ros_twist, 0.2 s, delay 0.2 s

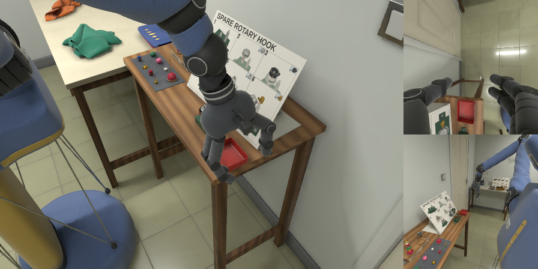R 427 -705 205, 19 -25 -95, -95 19 -24, 80, tips 0 -52 177, 15 51 178, -15 51 178. Base. Camera 97 -1029 738, 40 59 -70, 80 -59 -4

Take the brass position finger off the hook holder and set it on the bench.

twist: {linear: {x: 0.000, y: 0.002, z: 0.002}, angular: {x: 0.00, y: 0.00, z: 0.00}}
gripper: {position: 0.080}
thumb: {thumb_x: 0.000, thumb_y: 0.000, thumb_z: 0.000}
index: {index_x: 0.000, index_y: 0.000, index_z: 0.000}
middle: {middle_x: 0.000, middle_y: 0.000, middle_z: 0.000}
cmd_vel: {linear: {x: -0.231, y: -0.054}, angular: {z: 0.62}}
